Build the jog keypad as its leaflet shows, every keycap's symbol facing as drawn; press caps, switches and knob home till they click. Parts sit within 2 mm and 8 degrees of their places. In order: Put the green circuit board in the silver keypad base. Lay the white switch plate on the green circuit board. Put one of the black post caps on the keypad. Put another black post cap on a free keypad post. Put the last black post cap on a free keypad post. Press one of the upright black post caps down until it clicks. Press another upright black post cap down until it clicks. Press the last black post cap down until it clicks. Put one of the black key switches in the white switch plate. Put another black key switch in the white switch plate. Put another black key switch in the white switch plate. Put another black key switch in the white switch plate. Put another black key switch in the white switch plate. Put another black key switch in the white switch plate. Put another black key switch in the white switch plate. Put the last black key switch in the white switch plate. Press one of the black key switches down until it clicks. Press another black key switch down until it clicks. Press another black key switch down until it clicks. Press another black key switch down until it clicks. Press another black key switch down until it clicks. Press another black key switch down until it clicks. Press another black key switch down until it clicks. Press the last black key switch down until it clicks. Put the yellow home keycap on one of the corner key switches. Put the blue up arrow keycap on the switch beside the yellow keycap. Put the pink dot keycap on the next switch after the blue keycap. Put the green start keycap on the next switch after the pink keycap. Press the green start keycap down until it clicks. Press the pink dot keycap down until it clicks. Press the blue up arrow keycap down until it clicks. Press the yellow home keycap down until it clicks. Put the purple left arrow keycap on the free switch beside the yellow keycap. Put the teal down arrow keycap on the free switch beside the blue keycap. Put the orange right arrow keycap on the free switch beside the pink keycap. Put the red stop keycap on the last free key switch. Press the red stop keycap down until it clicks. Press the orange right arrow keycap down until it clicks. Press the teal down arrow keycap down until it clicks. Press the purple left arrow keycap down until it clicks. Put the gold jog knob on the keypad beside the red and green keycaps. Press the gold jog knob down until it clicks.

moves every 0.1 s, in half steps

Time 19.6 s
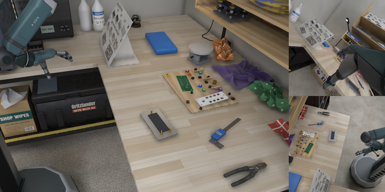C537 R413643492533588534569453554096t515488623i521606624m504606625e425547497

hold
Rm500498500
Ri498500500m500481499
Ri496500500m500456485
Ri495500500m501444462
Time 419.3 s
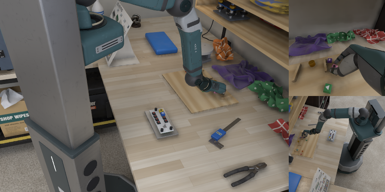C537 R599688512521574564595500469008t516531625i515565625m507543574e534567474

Rt499505500i501495500
Ri500495500
Rt499500500i500498500
Rt499502499i500496499m500500498
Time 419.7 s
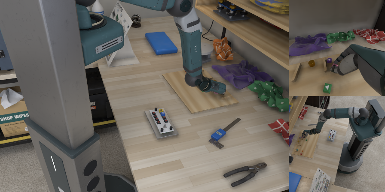C537 R598688512521574564595500469004t516534625i515562626m507543574e534567474

R500502498m500500497
R499502496t500506499i501494499
R497502486m500500497
R493502481500502500500
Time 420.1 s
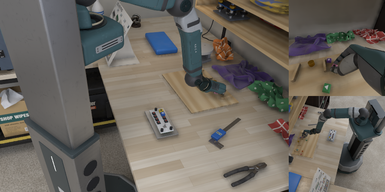C537 R598688511521574564595500469003t516534625i516560626m507544571e535567474

R494502485
R498502492
hold
Rt499505498m500500499
Rt499504499i500496499
R500500498t500501500i500499500
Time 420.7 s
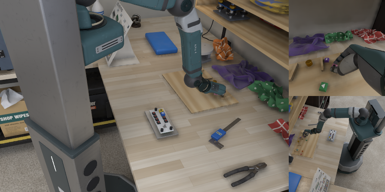C537 R598688509522574563595500468003t516534625i516560626m507544569e535567473

Rt500499500i500501500m500500501
Rt500497500i500503500
R500498500498498500500t500495500i499505500
R502494501489494505500t499488499i499512499m500500502
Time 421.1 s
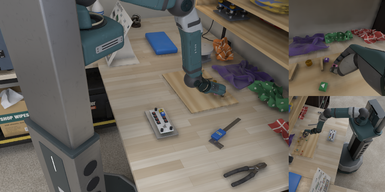C537 R598688509522575563595500468007t516531625i515563626m507544570e535566473

R505488503479486507500t499490499
R505484505471480507500t499494499i500506499m499500502
R503484505467474506500t500499500i500501500m499500502
R503486505463468507500i500498500
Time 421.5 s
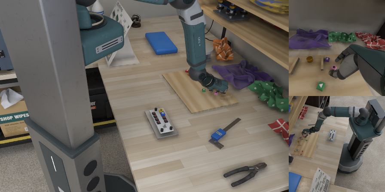C537 R598686509511586550598499481021t515522624i515572625m506544572e536559474

R504490507460464506500m500500502
R504494509459458502500
R504496509458452498500
R502496510457446494500
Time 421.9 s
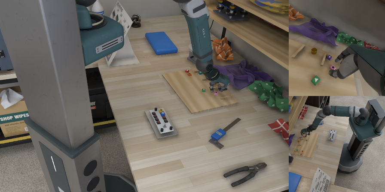C537 R598685510498597525600499510019t515523624i515571625m506543574e536555475

R500496510456442490500
R498498509457440486500
R496500509460438481500
R496500507464440478500
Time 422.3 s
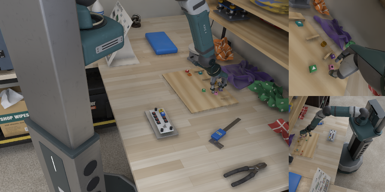C537 R598684510504600495586499550019t515523624i515571625m506543574e535554477

R494500508465442476500
R491502506469446473500
R491504504472452470500
R492510502478460470500
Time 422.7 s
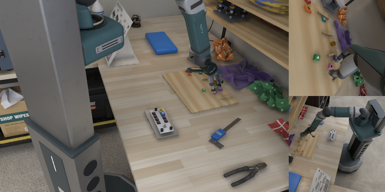C537 R598685511528593478561500579019t515523624i515571625m506543574e534555480

R492512502480466470500
R492516500485470471500
R494516499487476474500
R496510501492486485500
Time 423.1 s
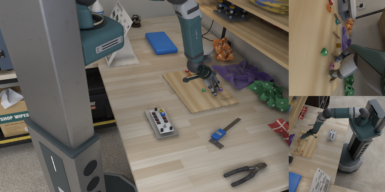C537 R597687511551583476543500590019t515523624i515571625m506543574e533559481

hold
hold
hold
R502490500506508509500
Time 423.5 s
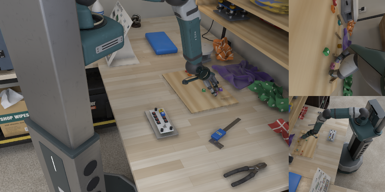C537 R597687511553581476541500591019t515523624i515571625m506543574e533560481

R504482499511518520500
R508482498515528527500
R508488498518534531500
R508492498522540532500
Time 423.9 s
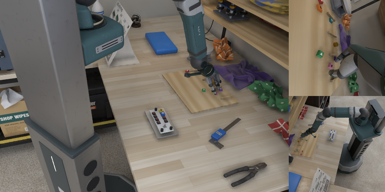C537 R598685511535591477556500583019t515523624i515571625m506543574e534555480

R507496496524544531500
R507498496528548528500
R507498494531552525500
R505500495532552523500
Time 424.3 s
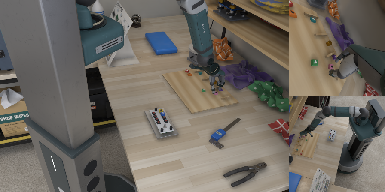C537 R598685510509599489580500559019t515523624i515571625m506543574e535554478

R505504495531552519500
R502512493530546515500
R502518491525540510500
R501514494516524506500
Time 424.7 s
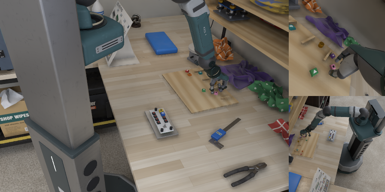C537 R598686510498600507595500533019t515523624i515571625m506543574e536557476

hold
hold
hold
Rt500505500i500495500
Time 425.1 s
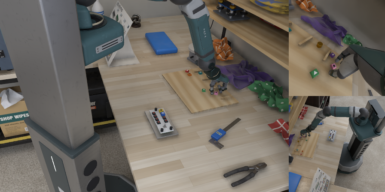C537 R598687510497599512597500526019t515523624i515571625m506543574e536557476

hold
Ri500495500
Rt499504500i500494500
Rt499504500i500494500
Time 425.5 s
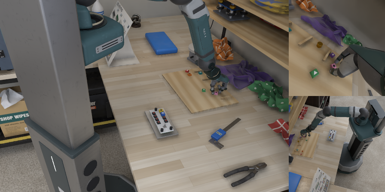C537 R598687510497599512597500526010t515528624i515564626m506544574e536557476

Rt500504500i501494500
Rt500504500i501494500
Rt501505500i501494500
Rt500503499i500496499
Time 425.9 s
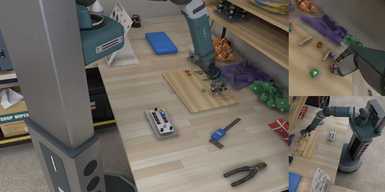C537 R598687510497599512597500526005t515531625i516560626m506544574e536557476

Rt500504498m500500497
R500500502496494499500i500497498
R499500504488482495500t501506499i501495499m500500497
R499500504482472492500m500500497
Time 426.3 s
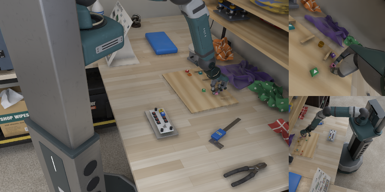C537 R598687510498600506594500534005t514532624i516559626m506544571e535557476

R499500504477466491500
R499500504477466489500
R497502505479466489500
R497502503485476491500
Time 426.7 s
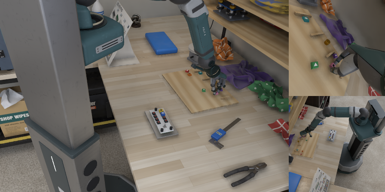C537 R598687510506599491583500555005t515532625i516559626m506544569e535557477

R497502503493488496500
hold
hold
R500500500
Rt501503499i500497499
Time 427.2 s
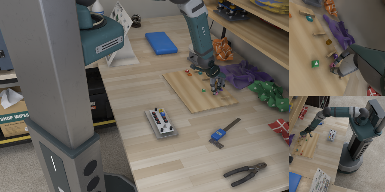C537 R598687511507599490582500557005t515532625i516559626m506544569e535557478

R500498500t501500500i500500501
Rt500498500i500502500
R500498500t500496500i500504500
R501500498505506503500t500489500i500512499m500500501
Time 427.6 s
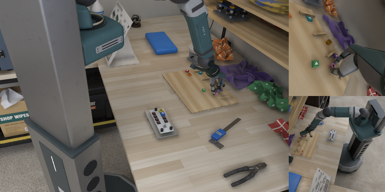C537 R598687511507599490582500557009t515529625i516561626m506544569e535557478

R501500498510518506500t500491500i499512499m500500502
R501502498512520507500t500495500i499508499m500499503
Ri499502500m500499503
Rt501501500m500500502
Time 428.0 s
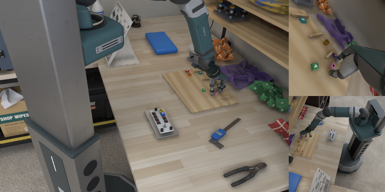C537 R598687510503600496587500549020t515522625i515571625m506543572e535557477

Rt500501500i500499500m500500502
Rm500501502
R500500500505506503500t500506500i500493500
R498500500512518505500i500494500
R498500500514520507500t500506500i500494500
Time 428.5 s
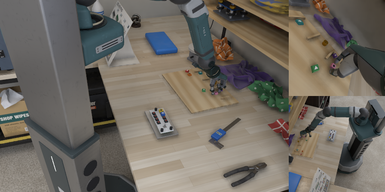C537 R598687511500600500591500542012t515527625i515566626m506544574e535557477

Rt500505500i501493500
Rt500505500i501494500
R500500500500500500500t500505500i501493500
Rt500505500i500493500
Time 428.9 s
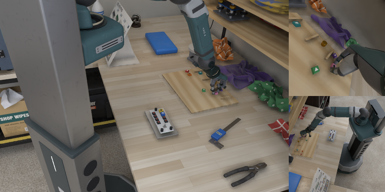C537 R598687511499600502592500539005t515532625i516560626m506544574e535557477

Rt500502499i500497499
R500500500496494499500t500504498i500495498m500500498
R498502500491486496500m500500497
R499502502486478493500t500507498i501494498
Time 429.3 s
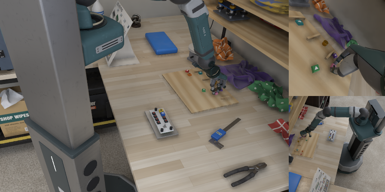C537 R598687511501600498589500545004t515532624i516558626m506544572e535557477

R499500502485476491500t500506499m500500497
R499500502488480493500
R499500502i501495499m500500497
hold
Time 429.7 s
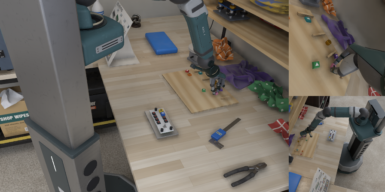C537 R598687511505600492584500555004t515532625i516558626m506544569e535557478

R500500500500500500500
hold
R500500500t500503499i500497499
R500498500t500500499i499500500
Rt500498500i500502500
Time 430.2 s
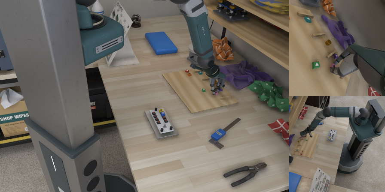C537 R598687511505600492584500555005t515531624i516559626m506544569e535557478

R500498500t500496500i500504500
R500500500502504501500t500490500i500512499m500500502
R502500500507512504500t500490500i499512499
R502502500507512504500t500495500i499508500m500500502
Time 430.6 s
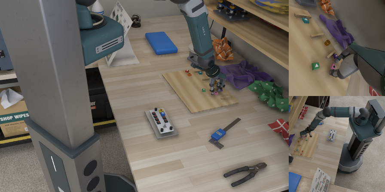C537 R598687511503600495586500550020t514522624i515570625m506544570e535557478

R500500500505508503500m500500502
R500500500t501501500m500500502
Rm500500502
Rm500500502
R500500498497494497500
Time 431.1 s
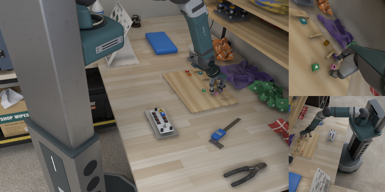C537 R598687511502600496587500549020t515523624i515571626m507544573e535557478

R498500499490486494500m500500502
R498500499490484494500
hold
hold
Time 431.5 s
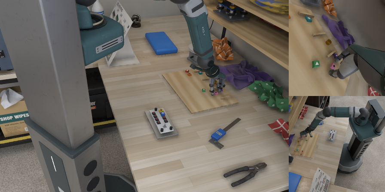C537 R598687510506599491583500556020t515523624i515571626m507544574e535557478

hold
R500502500t500505500i500493500
R500504500
Rt500505500i501492499
Rt500504500i501492499
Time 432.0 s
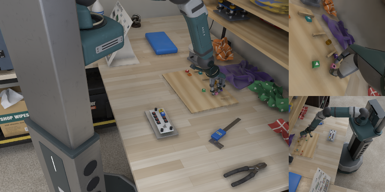C537 R598687511506599491583500556012t515527624i515565626m507544574e535557478

Rt500504500i501493500
Rt499504500
Rt500504500i501495500
Rt500505500i501493500
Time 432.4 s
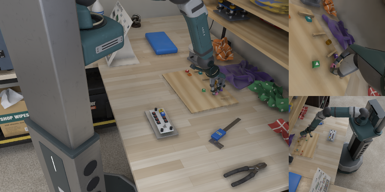C537 R598687511506599491583500556006t515531625i516559626m507544574e535557478

Rt501503499i501495498m500500499
Rt501507498i501491497m500500497
R500496498t501511496i501489495
R500486498m500500497
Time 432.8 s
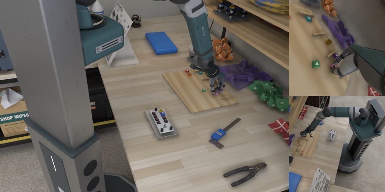C537 R598687510506599491583500556004t515531624i516557626m507544572e535557478

R497470497t501512497i502489496m500500497
R487458491m500500497
R462454470500502500500m500500497
R434460450500506502500
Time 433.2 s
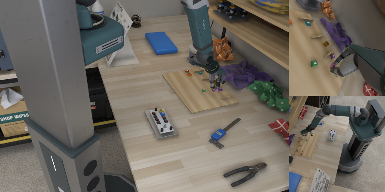C537 R594680508507599491583499555004t515532624i516557626m507544569e535547478

R416474436502508501500m500500497
R411488429502510501500
R408498428501510504500
R408500428501510504500m500500497
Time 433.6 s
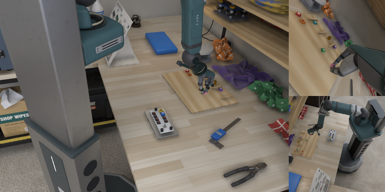C537 R577676495505600493587499550004t515532624i516557626m507544566e536537475

R408500426500510502500
R408498428502510501500
R408498428502512501500m500501498
R408500428500514502500
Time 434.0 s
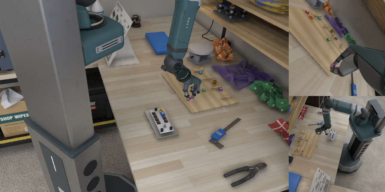C537 R557675480504600494590499543004t515532624i516557626m507544564e537535470

R408500426500514502500
R408500428500516502500
R411502429502516501500
R416506434500518502500
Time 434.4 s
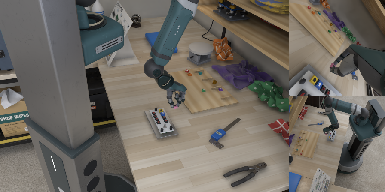C537 R541675468502600495594500535004t515532624i516557626m507545563e540539464

R438512449500514502500
R464518470500508500500
R484518485500504500500
R492512492
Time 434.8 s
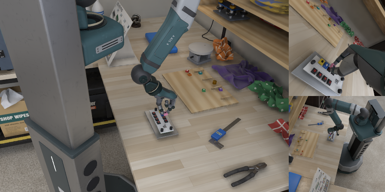C537 R529678459502600495596500527004t515532624i516557626m507545563e542547459

R495506495
R497504497
R500502498
hold
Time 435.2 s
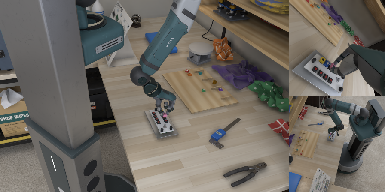C537 R529679458501600495596500526004t515532624i516557626m507545563e542548458

R500500500500500500500
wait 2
R500504500500502500500
R502510500
R502512500
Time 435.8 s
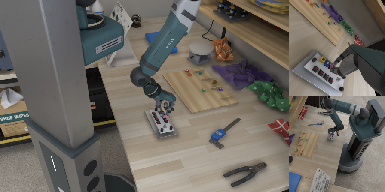C537 R529680458501600495597500526004t515532624i516557626m507545563e542549458

R502508501
R500506502
R498506500
R498506500
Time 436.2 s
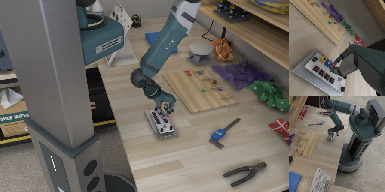C537 R529682458501600495597500526004t515532624i516557625m507545563e542550458

R500504500
hold
hold
Rt501506499i501495499
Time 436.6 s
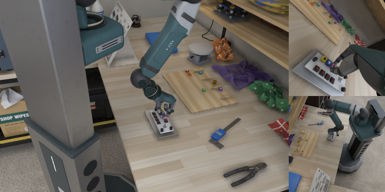C537 R529682458501600495597500526004t515532624i516557626m507545563e542551458

Rt499500500i500499500
Rt500498500i500502500
Rt500496500i499504500
Rt500495499i499508499m500500502
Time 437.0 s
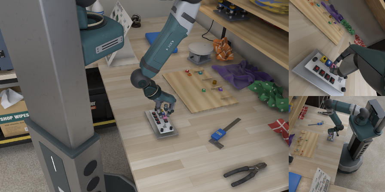C537 R529682458501600495597500526008t515529625i516559626m507545563e542551458

Ri499508499m500497504
Rt500499500i500505500m500499505
Rt500501500i500501500m499499508
R500492502500500500500t500502500
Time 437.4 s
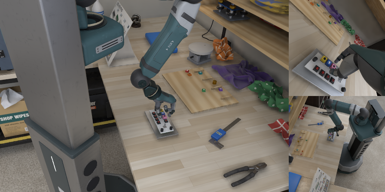C537 R529682458501600495597500526013t515527624i515566625m506543569e542551458

R503478503
R516470517498492499500t500501500m500500502
R539474540493476496500m500500502
R561482565488464493500m500500502
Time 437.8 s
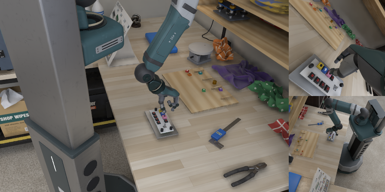C537 R534677464504600492593499536011t515528624i515566625m506543573e541544461

R574492583485458489500
R579498588487458489500
R582500591486460487500
R582502591486462487500
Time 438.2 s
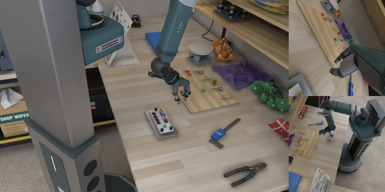C537 R551676481516598485579497561011t515528624i515566625m506543574e537538473

R582502591484462485500
R580502592486464485500
R580502590486466485500
R578504590486468485500
